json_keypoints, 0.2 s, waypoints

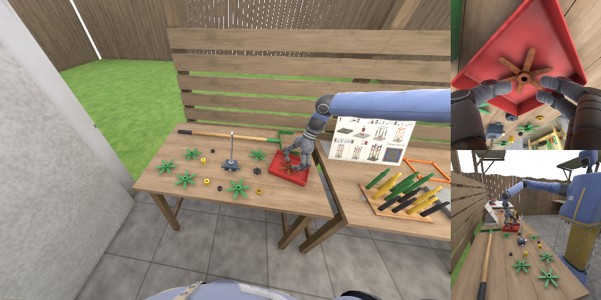R 711 -361 44, -19 26 -95, -94 -34 9, 45, tips 0 -36 159, 15 34 160, -15 30 160. Base. Head 1 43. Camera 139 -5 689, 73 2 -68, 2 -100 0
{"arm": {"points": [734.1, -392.9, 157.2, 742.0, -350.3, 40.6, 680.8, -372.4, 46.7], "thumb": [0.0, -35.9, 159.2], "index": [15.2, 33.6, 160.1], "middle": [-15.2, 30.3, 160.1]}, "base": [0.0, 0.0, 0.000], "head": [0.022, 0.750]}

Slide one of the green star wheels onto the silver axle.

{"arm": {"points": [730.7, -383.4, 186.5, 737.4, -342.2, 70.2, 680.9, -358.2, 76.2], "thumb": [0.0, -31.9, 158.2], "index": [15.2, 30.2, 160.5], "middle": [-15.2, 29.1, 160.1]}, "head": [0.020, 0.751]}
